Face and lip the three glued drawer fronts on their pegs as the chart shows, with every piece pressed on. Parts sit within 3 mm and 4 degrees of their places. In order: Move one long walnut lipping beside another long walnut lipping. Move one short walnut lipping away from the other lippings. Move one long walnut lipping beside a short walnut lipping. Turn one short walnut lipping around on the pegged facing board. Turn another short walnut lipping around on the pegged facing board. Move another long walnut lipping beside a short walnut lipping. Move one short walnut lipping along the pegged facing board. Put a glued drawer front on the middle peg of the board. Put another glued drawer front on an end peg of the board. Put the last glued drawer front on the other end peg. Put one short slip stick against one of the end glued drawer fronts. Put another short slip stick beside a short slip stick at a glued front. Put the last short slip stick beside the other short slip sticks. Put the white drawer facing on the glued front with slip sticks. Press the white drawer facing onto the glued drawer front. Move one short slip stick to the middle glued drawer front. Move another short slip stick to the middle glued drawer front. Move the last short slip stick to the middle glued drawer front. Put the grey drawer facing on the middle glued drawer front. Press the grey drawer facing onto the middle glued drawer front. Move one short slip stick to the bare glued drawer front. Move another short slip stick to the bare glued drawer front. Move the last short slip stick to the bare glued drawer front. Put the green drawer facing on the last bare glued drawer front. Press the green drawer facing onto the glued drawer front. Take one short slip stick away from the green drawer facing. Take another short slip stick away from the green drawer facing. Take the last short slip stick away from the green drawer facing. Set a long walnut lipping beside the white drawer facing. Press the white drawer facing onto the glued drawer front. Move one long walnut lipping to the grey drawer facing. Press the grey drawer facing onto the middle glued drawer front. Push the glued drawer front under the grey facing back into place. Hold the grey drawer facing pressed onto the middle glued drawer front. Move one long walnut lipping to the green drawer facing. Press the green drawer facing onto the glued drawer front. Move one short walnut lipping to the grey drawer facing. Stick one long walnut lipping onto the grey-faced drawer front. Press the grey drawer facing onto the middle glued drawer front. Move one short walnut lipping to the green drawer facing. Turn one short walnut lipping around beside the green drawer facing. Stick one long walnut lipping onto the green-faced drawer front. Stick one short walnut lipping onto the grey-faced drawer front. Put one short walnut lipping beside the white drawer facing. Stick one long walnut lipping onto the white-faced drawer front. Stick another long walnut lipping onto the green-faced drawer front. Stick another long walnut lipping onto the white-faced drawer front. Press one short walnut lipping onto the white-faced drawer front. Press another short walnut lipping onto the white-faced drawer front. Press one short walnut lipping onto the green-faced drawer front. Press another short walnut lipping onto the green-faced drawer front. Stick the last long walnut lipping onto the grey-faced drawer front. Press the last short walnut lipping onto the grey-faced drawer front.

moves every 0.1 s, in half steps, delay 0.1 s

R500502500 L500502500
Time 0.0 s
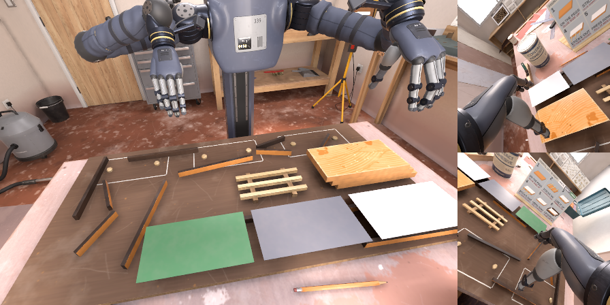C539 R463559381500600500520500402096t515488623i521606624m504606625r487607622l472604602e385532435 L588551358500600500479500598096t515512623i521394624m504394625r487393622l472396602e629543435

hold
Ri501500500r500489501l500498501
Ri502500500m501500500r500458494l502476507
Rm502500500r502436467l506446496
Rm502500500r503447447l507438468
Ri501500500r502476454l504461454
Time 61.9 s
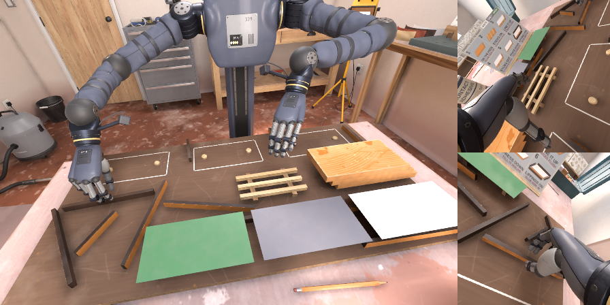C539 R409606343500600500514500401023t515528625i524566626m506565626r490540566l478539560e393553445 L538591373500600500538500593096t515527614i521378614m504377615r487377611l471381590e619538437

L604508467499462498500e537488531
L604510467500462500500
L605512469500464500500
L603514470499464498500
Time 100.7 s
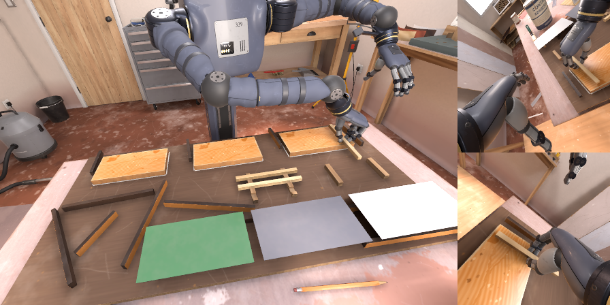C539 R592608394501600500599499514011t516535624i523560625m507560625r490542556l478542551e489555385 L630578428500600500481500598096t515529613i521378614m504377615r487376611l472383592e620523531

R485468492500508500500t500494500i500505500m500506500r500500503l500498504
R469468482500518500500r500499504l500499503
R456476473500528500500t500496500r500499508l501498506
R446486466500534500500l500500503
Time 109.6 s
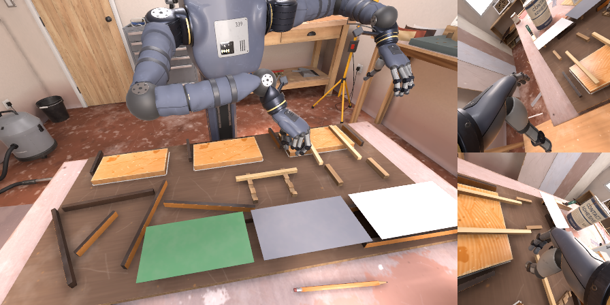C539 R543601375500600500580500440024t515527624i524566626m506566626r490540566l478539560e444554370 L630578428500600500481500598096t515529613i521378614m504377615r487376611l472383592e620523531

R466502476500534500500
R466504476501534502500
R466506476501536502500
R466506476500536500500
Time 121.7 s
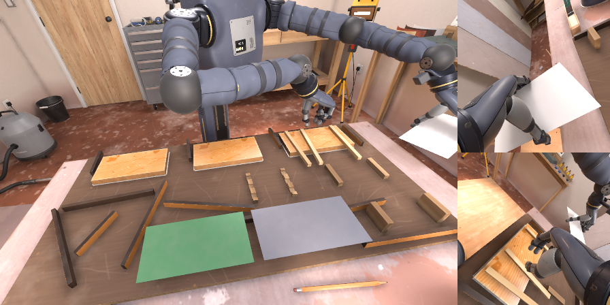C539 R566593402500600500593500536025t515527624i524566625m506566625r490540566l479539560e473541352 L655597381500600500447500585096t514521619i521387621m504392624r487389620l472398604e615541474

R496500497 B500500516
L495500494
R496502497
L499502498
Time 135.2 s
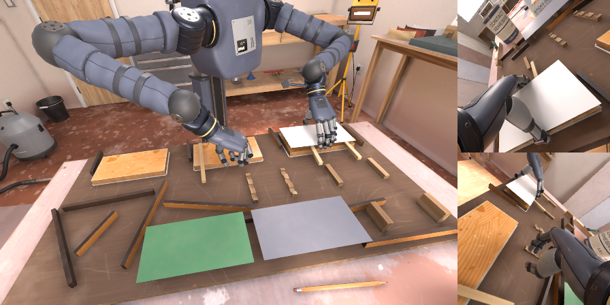C539 R500598361500600500599500513024t515527624i524566626m506566625r490541564l479538557e406521374 L569609402501600500485500599096t516519619i521385619m504387621r487386617l472394601e615554491

R599498516499504498500r500500502
R600498514499504498500r500499501
R600500514500504500500r500499501
R599502516500504500500l500501500e592534455
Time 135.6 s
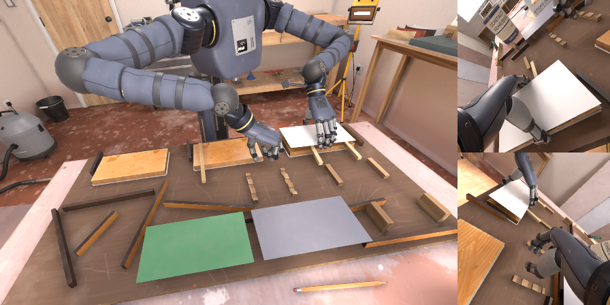C539 R522598364500600500599500510025t515527624i524566626m506566625r490541566l478538559e421533362 L569609402501600500485500599096t516519619i521385619m504387621r487386617l472394601e615554491

R599504516e593528462
R599506516499502498500e592534471
R599512516499504498500e596534478
R596514515
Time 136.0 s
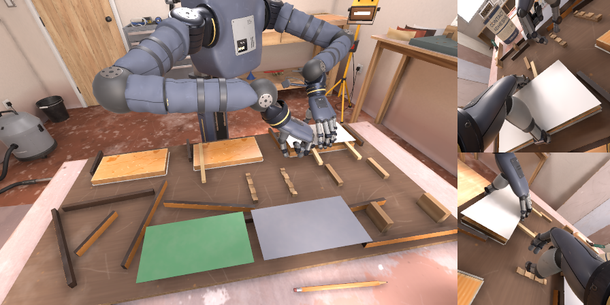C539 R547598368500600500600500507024t515527624i524566626m506566625r490540566l478539559e447543352 L569609402501600500485500599096t516519619i521385619m504387621r487386617l472394601e615554491

R588516513500502500500
R563524510
R534530506499502498500
R512522503
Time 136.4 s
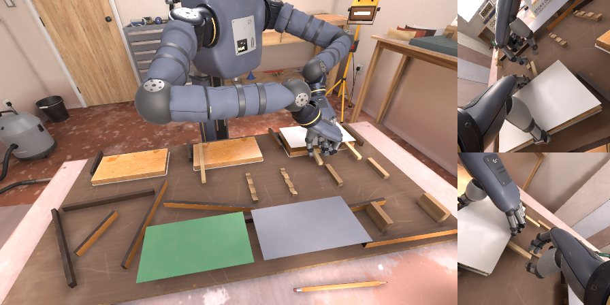C539 R562602370499600501600501506024t515527624i524566626m506566625r490540566l478539559e460547351 L569609402501600500485500599096t516519619i521385619m504387621r487386617l472394601e615554491

R503510501
hold
hold
hold
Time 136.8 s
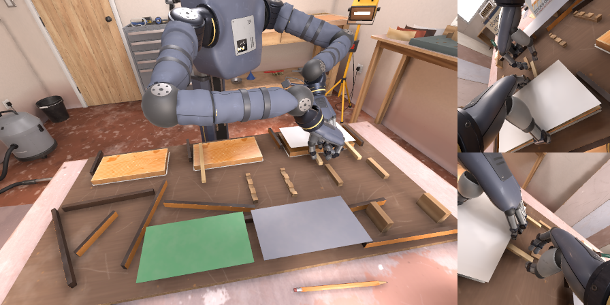C539 R564604370500600500600500505024t515527624i524566626m506566625r490540566l478539559e462549352 L569609402501600500485500599096t516519619i521385619m504387621r487386617l472394601e615554491

hold
R498516501500502500500t500505500i500494500m500495500
R497528499498504501500
R500522500i500494500m500495500
R500508500t500504500i500494500m500495500
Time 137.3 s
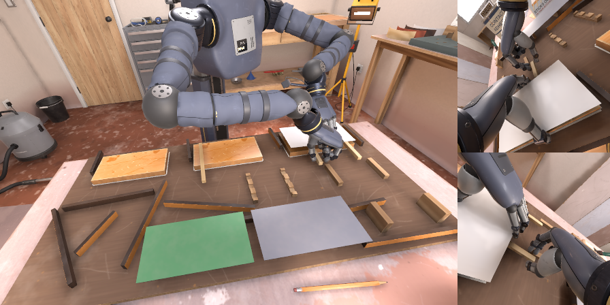C539 R564608370500600499600500504016t515531624i524561626m506562625r490540566l478539559e462550352 L569609402501600500485500599096t516519619i521385619m504387621r487386617l472394601e615554491

Rt500504500m500495500
Rt500504500m500495500
Rt501504499i499496499m500498499
Rt502514495i498492497m499494497r500500498l501500498
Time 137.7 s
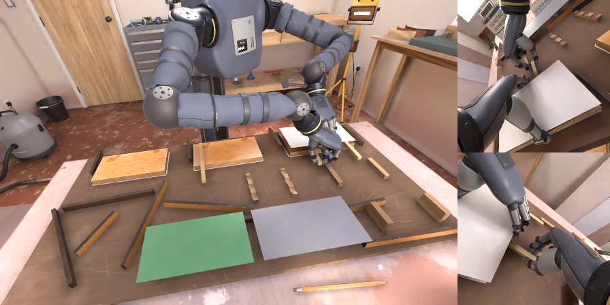C539 R564608370500600499600500504010t515533625i524558626m506558626r490540566l478539559e462550352 L569609402501600500485500599096t516519619i521385619m504387621r487386617l472394601e615554491

R502498490t503523491i497488495m499490495r500500497
R501494475t502520492m499491495l501501497
R501496451t502520492i498488495m500490495r500500497
R502500430r500500497l501500498
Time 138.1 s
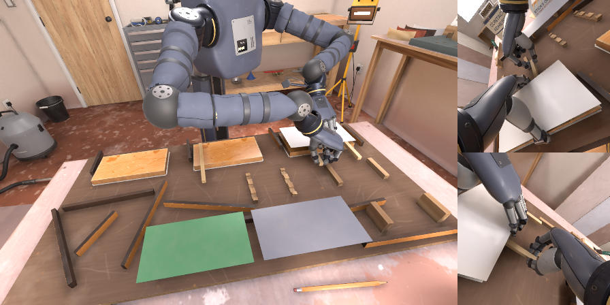C539 R564607368500600499600500504007t515535624i523557626m506557625r490540564l479540557e462550352 L569609402501600500485500599096t516519619i521385619m504387621r487386617l472394601e615554491

R503500419t502521492i498488495l500500498
R503500414i497488496r500500497l500500498
R500502413
R492500419t502520493i498489496r500501497l500501498
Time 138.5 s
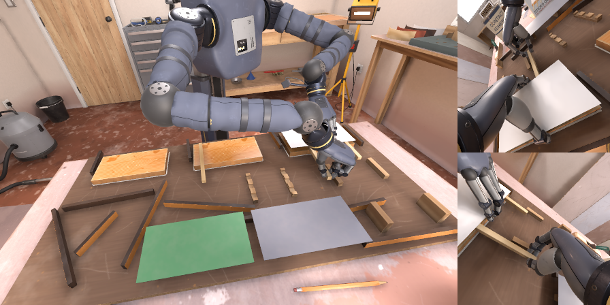C539 R564607351500600500600500504007t515535624i524556625m507557625r490540561l479540555e462548352 L569609402501600500485500599096t516519619i521385619m504387621r487386617l472394601e615554491

R458492441t502519493m499492496r500501497l500501498
R421484465500498500500t502518494i498490496l500501498
R400482482500496500500t502517494i498491497m499493497r500501498l500501498
R394484492500494500500e410468511
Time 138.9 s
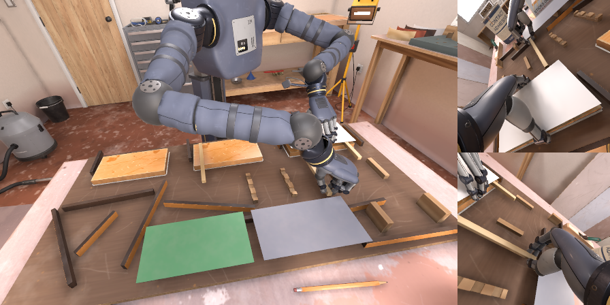C539 R556605338500600500600500504007t514535624i524555626m507557625r490541557l478541552e455546352 L569609402500600500485500599096t516519619i521385619m504387621r487386617l472394601e615554491

R396488502t503516495i498492497r500501499e404460518
R398492514500496500500r500502499
R396498524501496502500t502515495m499493497
R395500527503496501500
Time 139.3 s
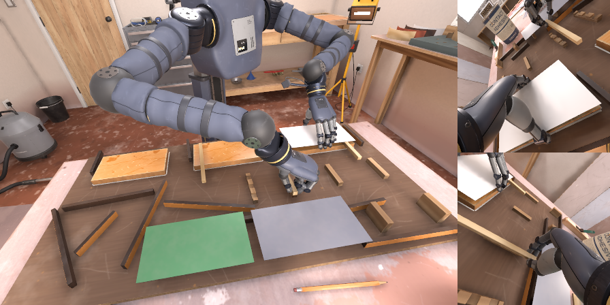C539 R533602338500600499600500508007t515534624i524556626m507557625r490542556l478542551e434539356 L569609402500600500485500599096t516519619i521385619m504387621r487386617l472394601e615554491

R398502532503496501500
R401504539500494500500
R404508545
R408510549503496501500
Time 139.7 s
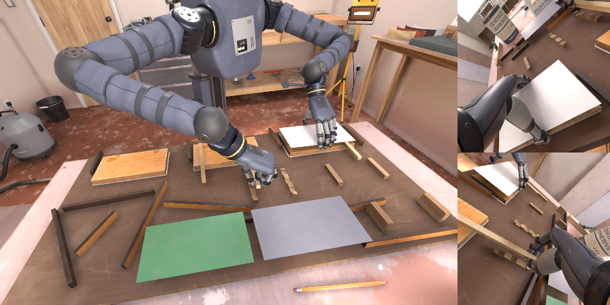C539 R510602345500600499599500511007t515534624i524556626m506557625r490543556l478542551e416530365 L569609402500600500485500599096t516519619i521385619m504387621r487386617l472394601e615554491

R412512552503496501500
R418514551
R441524538501498502500
R466532521
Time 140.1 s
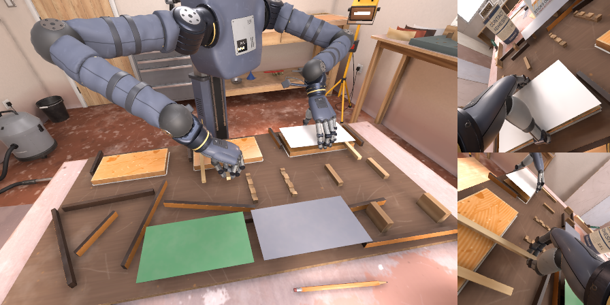C539 R491604356500600499599500513007t515534624i524556626m506557625r490543556l478542551e404518376 L569609402500600500485500599096t516519619i521385619m504387621r487386617l472394601e615554491

R486524509
R494510501
R498504501
hold
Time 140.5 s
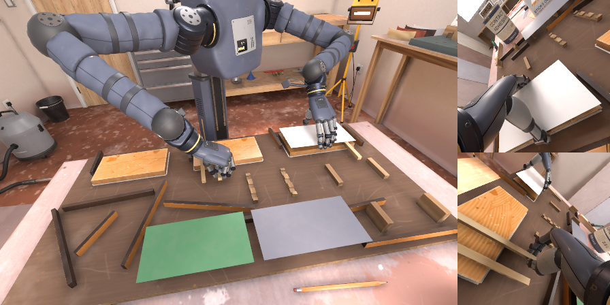C539 R486608358500600500599500514007t514535624i524556626m506557625r490543556l478542551e403516378 L569609402501600500485500599096t516519619i521385619m504387621r487386617l472394601e615554491

hold
hold
Rt501508498i499496499m500497499
R500500500t500501500i500500501m500499500
Rt500498500i500502500m500501500
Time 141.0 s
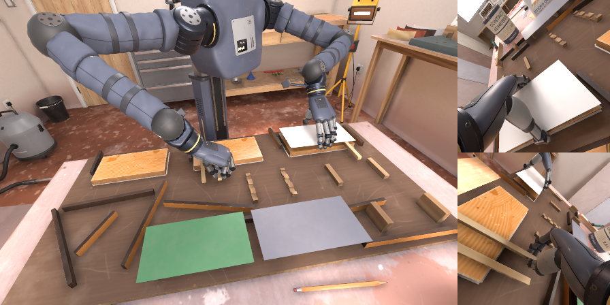C539 R486608358499600500599501514008t514534624i524556626m506557626r490543556l478542551e403516378 L569609402501600500485500599096t516519619i521385619m504387621r487386617l472394601e615554491

R503496501t500497500i500503500m500503500
R510482502t500497500i500506500m500504500
R521466503t500493500i500509500m500508500r500499502l500499501
R550462507t501496500i500507499r500497503l501497503
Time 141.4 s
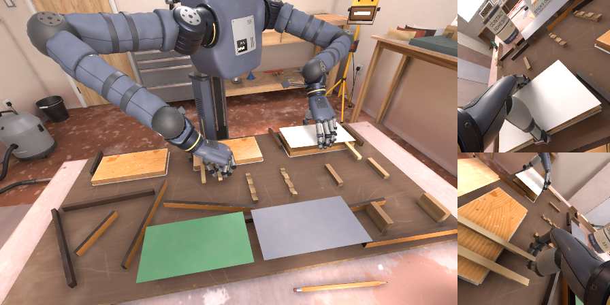C539 R487606359500600500599500514014t514531624i524560626m506560626r490543556l478542551e403516378 L569609402501600500485500599096t516519619i521385619m504387621r487386617l472394601e615554491

R579466512r500498506l500499504
R598478514r500499504l500499503
R605490515r500500503l500499506
R607496515r500500502
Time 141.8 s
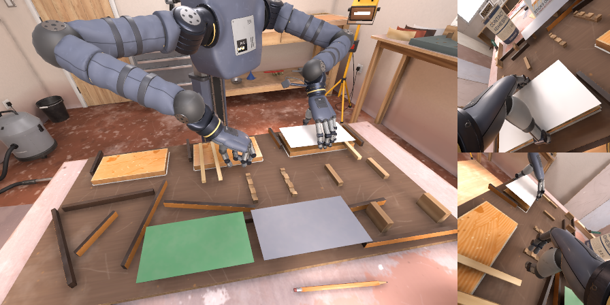C539 R505598361499600500599501514025t515527624i524566625m506567626r490541561l478540555e411525369 L569609402501600500485500599096t516519619i521385619m504387621r487386617l472394601e615554491

R607496515499502498500
R608498516r500500502e585556450
R606500517500502500500r500500502
R607498515
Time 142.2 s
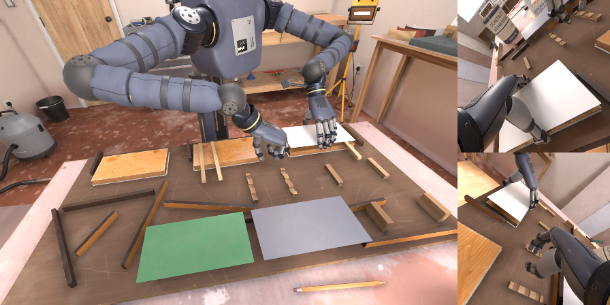C539 R526598364500600500599500514025t515527624i524566625m506567626r490541563l478539559e424536360 L569609402501600500485500599096t516519619i521385619m504387621r487386617l472394601e615554491

R606498517r500500502
R606500517
R605500515499502498500
R605504515
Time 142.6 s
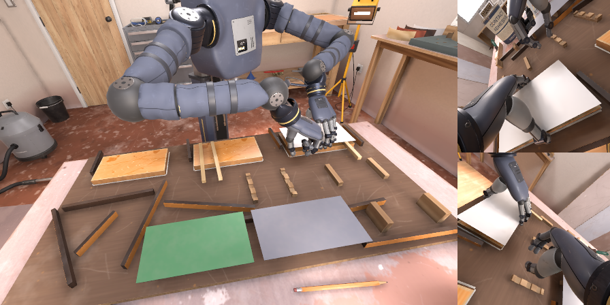C539 R549597368499600500599501513025t515527624i524566625m506567626r490540565l478539559e447546353 L569609402501600500485500599096t516519619i521385619m504387621r487386617l472394601e615554491

R605506515
R606510517e606512504
R604512516
R603514514499502498500
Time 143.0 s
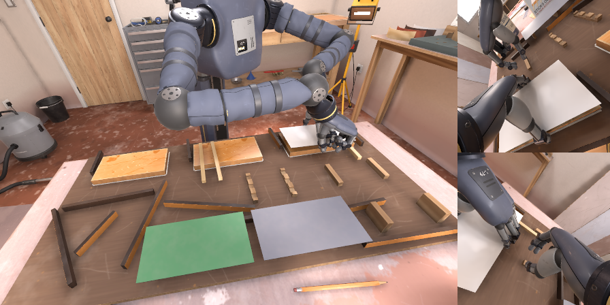C539 R576598372499600500599501512025t515527624i524566625m506567626r490540566l478539559e476552354 L569609402501600500485500599096t516519619i521385619m504387621r487386617l472394601e615554491

R596518514
R570526511
R538532506
R514524502
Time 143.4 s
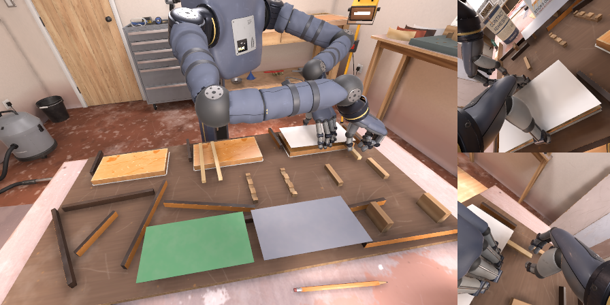C539 R593602374499600500599501511025t515527624i524567625m506567626r490541566l478539559e490554358 L569609402501600500485500599096t516519619i521385619m504387621r487386617l472394601e615554491

R504510500
hold
hold
hold
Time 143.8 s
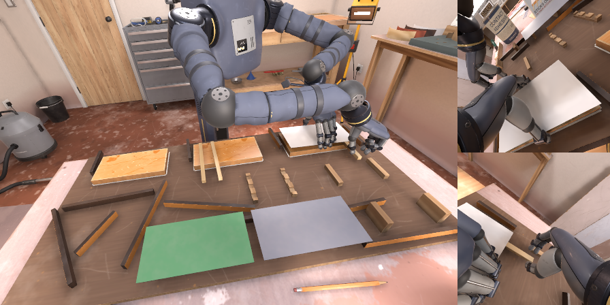C539 R595604375500600500599500511025t515527624i524567625m506567626r490541566l478539559e492555359 L569609402501600500485500599096t516519619i521385619m504387621r487386617l472394601e615554491

R497516499t500505500i500495500m500494500
R497528499
R499524498500502500500i500495500m500494500
Rt500504500i500495500m500494500
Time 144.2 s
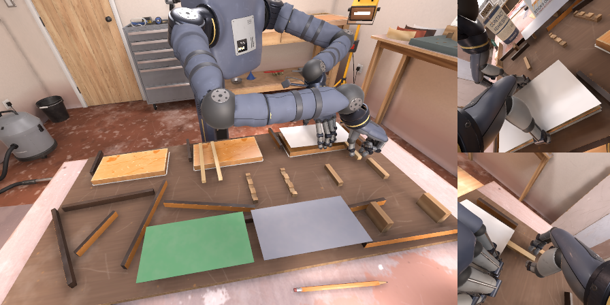C539 R594607374500600500599500511018t515530624i524563625m506562626r490541566l478539559e492557359 L569609402501600500485500599096t516519619i521385619m504387621r487386617l472394601e615554491

R501502502500500500500t500504500i500495500
Rt500504500i500495500
Rt500504499i499498499m500497498
R499500498t501514495i498494497m499492496r500500498l501501498
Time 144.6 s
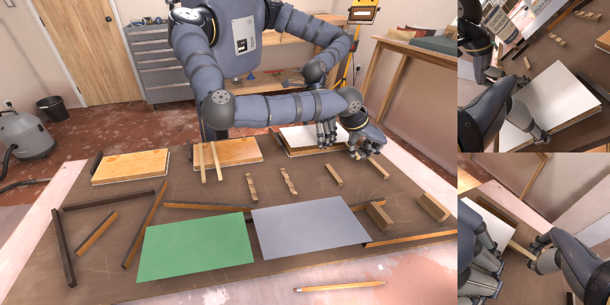C539 R595608374500600500599500511010t515533625i524558626m507558626r490541566l478539559e492557360 L569609402501600500485500599096t516519619i521385619m504387621r487386617l472394601e615554491

R501496488t502523491i497490496m499488494r500500497
R502492477t502522491i498490496m499489495l501501497
R504496454t502523490i498489495m499488494r500500497
R506500430i498488495r499500497l500500498
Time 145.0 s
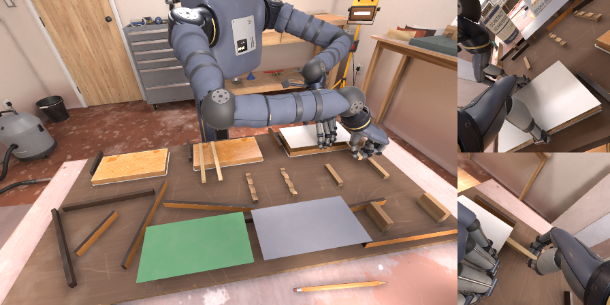C539 R595607371500600500599500511007t515536624i523558625m506557625r491541563l479540557e492556359 L569609402501600500485500599096t516519619i521385619m504387621r487386617l472394601e615554491

R509502418t502522491l500500498
R510502415t502523491r500500497l500500498
R508502416t502524490l500501498
R500498418t502523490r500501497l500501498
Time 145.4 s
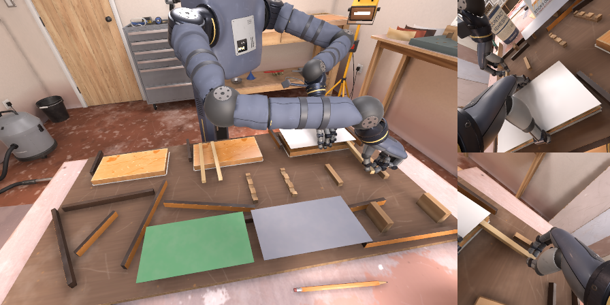C539 R597607355500600500599500511007t515536624i523557625m505557625r490540560l479540555e494555360 L569609402501600500485500599096t516519619i521385619m504387621r487386617l472394601e615554491

R468488429l500501498e482482486
R433480444t501522491i499489496l500501498e441482471
R411474454r500501498e417486467
R405476464500498500500e411488472
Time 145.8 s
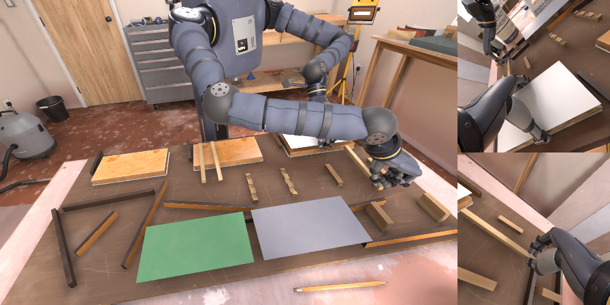C539 R590604340500600500599500511007t515536624i523558625m505557625r490541557l478541552e491552357 L569609402500600500485500599096t516519619i521385619m504387621r487386617l472394601e615554491

R400480477
R398486492500498500500
R397492508t501520492m500489495r500501500
R396498519501498502500i498490497
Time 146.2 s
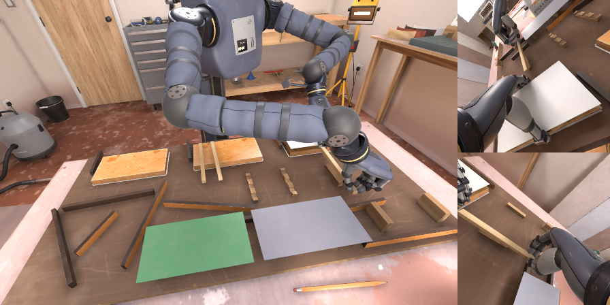C539 R569600334500600499599500512007t515536624i524557625m505557625r490542556l478542551e469550352 L569609402500600500485500599096t516519619i521385619m504387621r487386617l472394601e615554491

R398500528t500520492
R401504535
R404508545t500519493m499489495
R408512554503498501500t500518493i498491496e406462521
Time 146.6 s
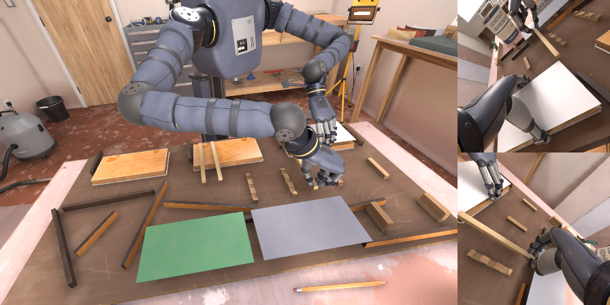C539 R546599340500600499599500513007t515536624i524557625m506557626r490543556l478542551e446547354 L569609402500600500485500599096t516519619i521385619m504387621r487386617l472394601e615554491

R414516560t500517494i499492497m500490495
R418518564t500516494m500491495
R423520566t500517494
R428520562500498500500i498493497
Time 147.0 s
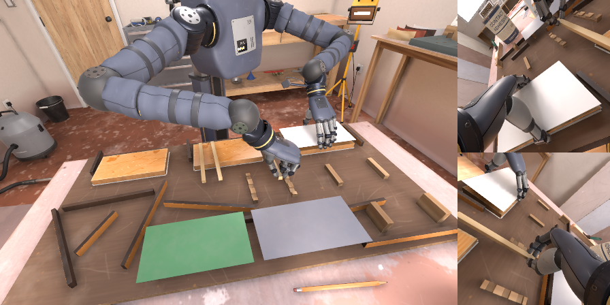C539 R525602354500600499599500513007t515535624i524557625m507557625r490543556l478542551e423537361 L569609402500600500485500599096t516519619i521385619m504387621r487386617l472394601e615554491

R448528543m499490495
R470532526t501518493i498492497
R488526512t501520492m499489495
R497512504503500501500t501521492i499491497
